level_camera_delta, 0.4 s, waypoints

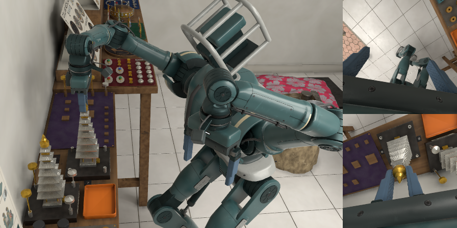R -242 672 1050, 0 100 0, 3 0 -100, 24. L 119 586 679, -1 100 -3, -74 2 67, 110. Base. Camera 923, 3 55 84, 100 -6 0

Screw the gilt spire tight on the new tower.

R500500499499605500476 L500500500 B500500500
